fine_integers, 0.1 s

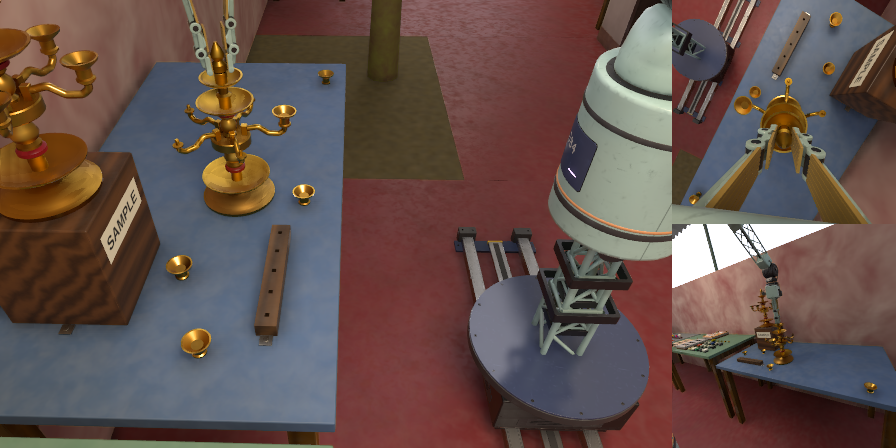R 868 -56 341, 0 0 -100, 93 36 0, 27. Base. Camera 595 912 784, 3 -74 -67, -100 -4 0
86810,-5561,34121,-17695,-25935,-16,2706,0,0,0

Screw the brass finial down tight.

86807,-5562,34127,-21785,-22611,-21,37,-2,-4,1
